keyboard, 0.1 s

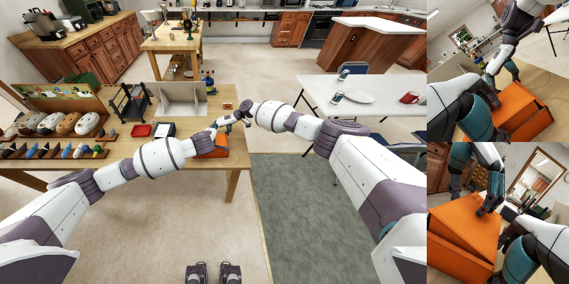R 40 689 645, -21 98 1, -98 -21 2, 50, tips 21 23 153, 30 93 155, 6 93 154. L -11 636 514, 1 98 18, -8 18 -98, 52, tips 22 -22 154, 30 -94 155, 6 -95 155. Base. Head 0 50. Camera 1534, 0 77 64, 100 0 0

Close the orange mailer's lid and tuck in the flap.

L> f4 s2 k1 x10 thumb 0 -1 0 index 0 1 0 middle 0 1 0
